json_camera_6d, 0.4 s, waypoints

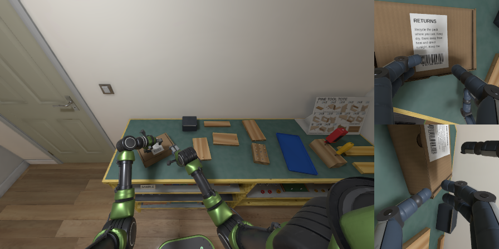R -92 166 864, -49 -23 84, -21 -91 -36, 15, tips 0 -17 146, 12 15 146, -12 16 147. L -204 137 855, 9 33 94, 88 -46 8, 50, tips 0 31 146, 12 -30 147, -12 -42 149. Base. Camera 840, 0 -70 -71
{"right": {"position": [-0.092, 0.166, 0.864], "rotation": [-0.849, 0.351, -0.395, -0.207, -0.909, -0.363], "gripper": 0.015, "thumb": [0.000, -0.017, 0.146], "index": [0.012, 0.015, 0.146], "middle": [-0.012, 0.016, 0.147]}, "left": {"position": [-0.204, 0.137, 0.855], "rotation": [-0.458, -0.823, 0.336, 0.884, -0.460, 0.078], "gripper": 0.050, "thumb": [0.000, 0.031, 0.146], "index": [0.012, -0.030, 0.147], "middle": [-0.012, -0.042, 0.149]}, "base": [0.000, 0.000, 0.000]}

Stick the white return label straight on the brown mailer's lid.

{"right": {"position": [-0.028, 0.126, 0.829], "rotation": [-0.836, 0.228, -0.499, -0.105, -0.960, -0.261], "gripper": 0.015, "thumb": [0.000, -0.016, 0.145], "index": [0.012, 0.014, 0.146], "middle": [-0.012, 0.015, 0.147]}, "left": {"position": [-0.302, 0.135, 0.792], "rotation": [-0.428, -0.848, 0.312, 0.903, -0.390, 0.180], "gripper": 0.045, "thumb": [0.000, 0.031, 0.145], "index": [0.012, -0.029, 0.146], "middle": [-0.012, -0.031, 0.146]}, "base": [0.000, 0.000, 0.000]}
